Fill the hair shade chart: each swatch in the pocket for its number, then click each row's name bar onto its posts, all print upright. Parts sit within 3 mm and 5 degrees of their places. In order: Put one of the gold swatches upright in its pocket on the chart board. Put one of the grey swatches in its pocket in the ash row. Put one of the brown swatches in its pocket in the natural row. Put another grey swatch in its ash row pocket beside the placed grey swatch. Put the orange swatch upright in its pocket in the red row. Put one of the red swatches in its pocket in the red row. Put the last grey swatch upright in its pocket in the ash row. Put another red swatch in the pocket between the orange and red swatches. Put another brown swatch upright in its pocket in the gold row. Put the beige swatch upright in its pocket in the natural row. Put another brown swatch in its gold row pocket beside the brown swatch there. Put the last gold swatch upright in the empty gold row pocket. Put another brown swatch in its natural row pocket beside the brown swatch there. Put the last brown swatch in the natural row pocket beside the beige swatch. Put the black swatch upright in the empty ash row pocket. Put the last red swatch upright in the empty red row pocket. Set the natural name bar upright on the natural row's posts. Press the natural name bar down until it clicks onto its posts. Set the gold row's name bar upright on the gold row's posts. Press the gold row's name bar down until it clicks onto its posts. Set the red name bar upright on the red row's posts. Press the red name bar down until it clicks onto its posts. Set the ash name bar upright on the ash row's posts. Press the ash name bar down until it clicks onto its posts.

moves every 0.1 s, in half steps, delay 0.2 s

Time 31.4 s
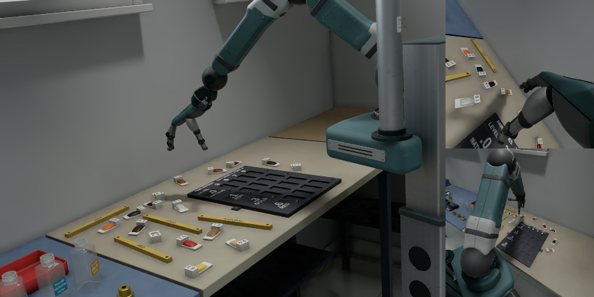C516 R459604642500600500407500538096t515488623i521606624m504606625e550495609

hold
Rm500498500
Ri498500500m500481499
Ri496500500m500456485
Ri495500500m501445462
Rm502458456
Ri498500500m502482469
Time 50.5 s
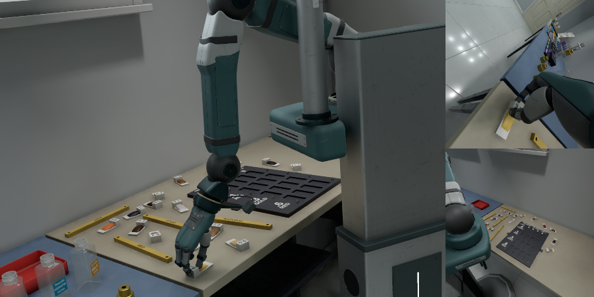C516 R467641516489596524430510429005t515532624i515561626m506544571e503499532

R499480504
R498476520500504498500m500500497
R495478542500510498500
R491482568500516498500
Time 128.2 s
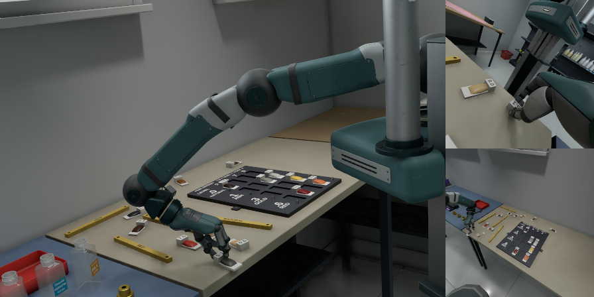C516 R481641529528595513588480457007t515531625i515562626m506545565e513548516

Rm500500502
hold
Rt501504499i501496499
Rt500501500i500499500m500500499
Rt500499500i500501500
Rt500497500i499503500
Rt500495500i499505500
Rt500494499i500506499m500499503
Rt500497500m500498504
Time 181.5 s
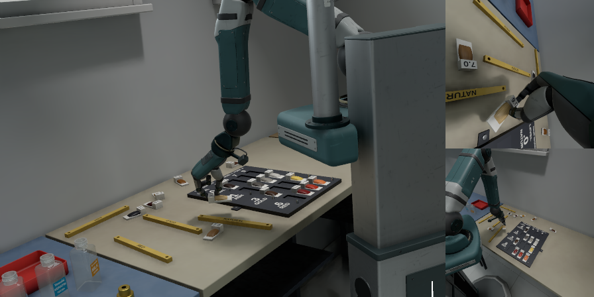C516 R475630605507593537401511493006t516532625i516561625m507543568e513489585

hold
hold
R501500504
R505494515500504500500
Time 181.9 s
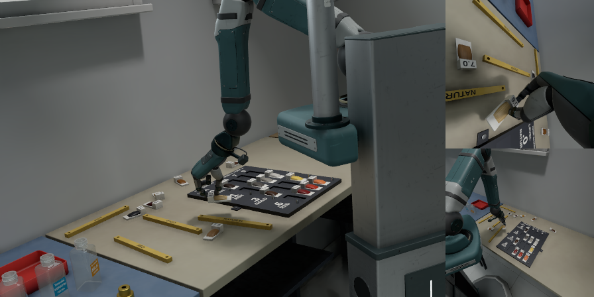C516 R476630604507593537401511493005t517532625i516561626m507543568e513489584

R509488535498510498500
R516488561498516498500
R522492580498520498500
R528494596497524495500
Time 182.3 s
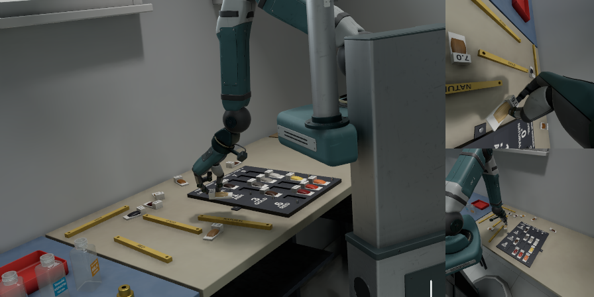C516 R478628612511593536401512500005t517532625i516561626m507543568e516488588

R530496607497526495500
R533500612497526495500t499505499i500495499
R535502612497526495500t499506498i500494498m500500499
R538502610497524497500t500507498
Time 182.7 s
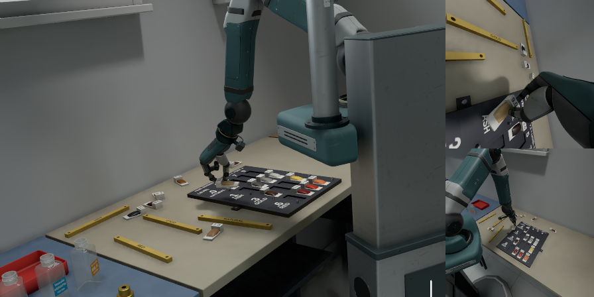C516 R484627634520593530403515518005t517532625i516562626m507543568e523489599

R540504609498524498500i501492498m500501498
R542506609498522498500
R542508607497522497500m500501498
R545510606497520497500i501493498
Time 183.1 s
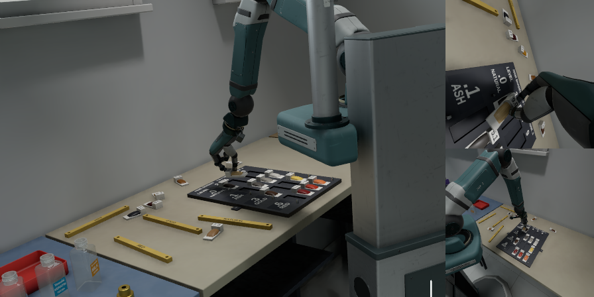C516 R494629660528593523409518537006t516532624i515561626m507544566e529493610

R547512602498520498500
R544514591498518498500
R539516576498514498500
R529518555500510500500
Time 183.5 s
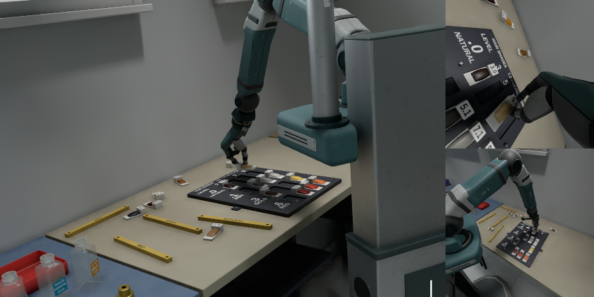C516 R503631680532593515416521549006t516532624i515561626m507545565e536500619

R521518535500506500500
R511514517
R505508505
hold
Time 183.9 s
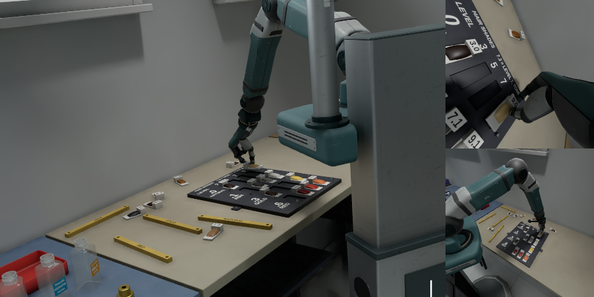C516 R506635687533593514418522552006t516532624i515561626m507545565e538506624

hold
hold
hold
R500506500506494499500
R502514500511490498500
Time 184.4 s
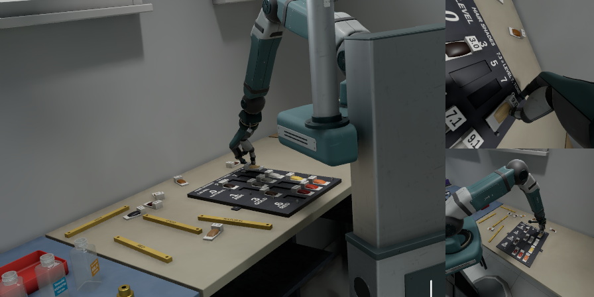C516 R507635687533593514418522552006t516532624i515561626m507545565e538506624

R502516498
R500514500
R496508501502500500500
R496504501505500503500
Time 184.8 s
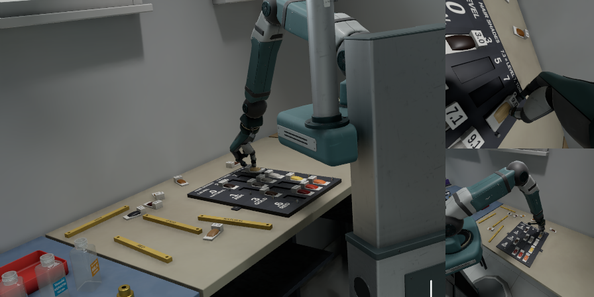C516 R507638687533592520415520549006t516532624i515561626m507545565e538508625

R498502498511500506500
R501500494516500510500
R498500491508506510500
R496500491496510507500i500496499
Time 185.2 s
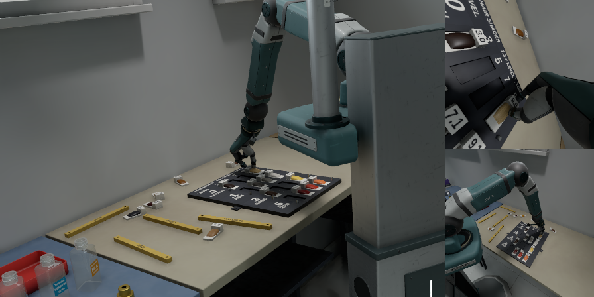C516 R506638687528592528415511551006t516531625i516560625m507545565e538508624

R497502493i501495499
R501506496502498500500
R502508498509494498500t503508498i501493498
R503508503511492498500
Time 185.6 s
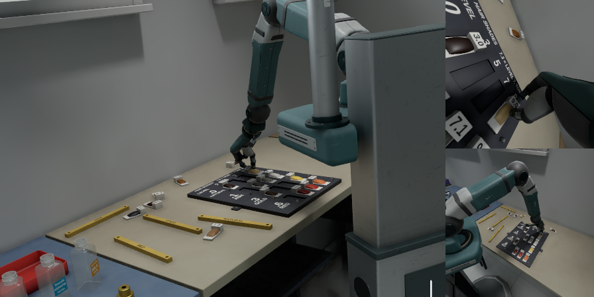C516 R506639686527592527416509553006t514531624i515561626m507545565e537508624

R503506503
Rt502507498i501495498
hold
hold
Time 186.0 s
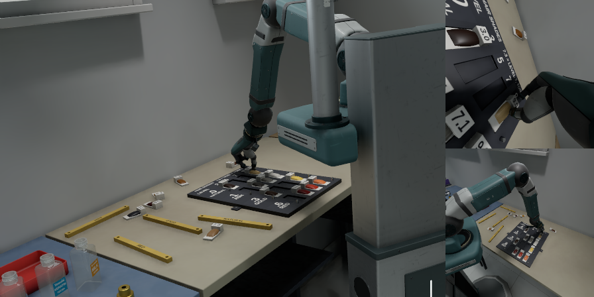C516 R507640687527591531414508551006t516532624i515561625m507545565e537509625

Rt501505499i501495499
Rt500502500i500498500
Rt500499500i500501500
Rt500497500i500503500
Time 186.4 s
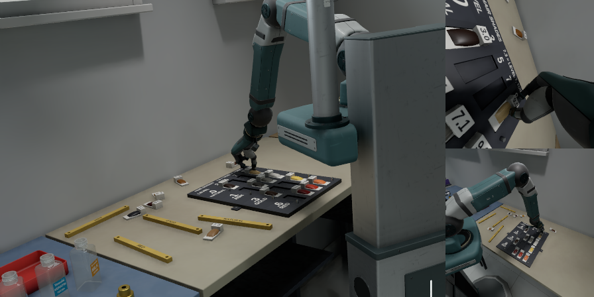C516 R507640687527591531414508551007t516531625i516561626m507545565e537509625

Rt500496500i500504500
hold
hold
hold
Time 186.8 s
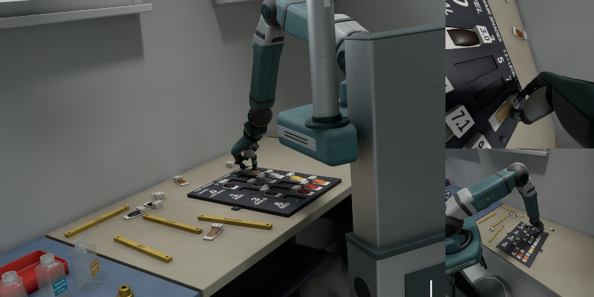C516 R507640687527591531414508551012t516527625i516564625m507545565e537509625

R500498500
R500486500i499502500
R498474500m500500502
R487470501497504503500i500501500
R470472506492512510500m500498505
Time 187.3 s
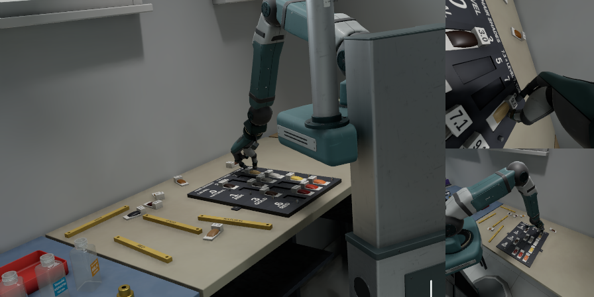C516 R506637687527591531414508551013t516527625i515566625m507545565e538506624

R443478510486522517500
R420482511482528525500m499500503
R404488510478534528500m499500502
R394492508475538529500m500500502
